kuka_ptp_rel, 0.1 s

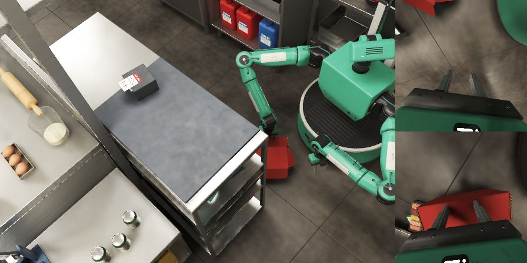R joints 91 41 -126 115 -106 59 26, 460 -198 159, -1 -1 -100, -80 60 0, 60. L joints 80 42 -91 129 74 -103 -27, 434 185 310, 8 25 -97, -92 39 2, 43. Torso joints 17. Base. Camera 1241 621 2161, -20 -49 -85, -81 57 -14

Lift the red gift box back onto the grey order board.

R: PTP_REL {A1 -0.65, A2 2.36, A3 0.45, A4 1.41, A5 -1.74, A6 -0.50, A7 -0.39}
L: PTP_REL {A1 0.20, A2 0.01, A3 0.18, A4 0.06, A5 0.32, A6 -0.15, A7 0.00}
SET_torso({t1 -2.3})
